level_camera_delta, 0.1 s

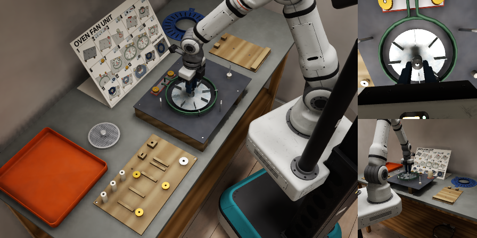R 48 1048 968, 0 100 0, 55 0 84, 25. Base. Camera 1170, 0 79 61, 100 0 0

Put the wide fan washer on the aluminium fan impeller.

R501507500500500500488 B500500500
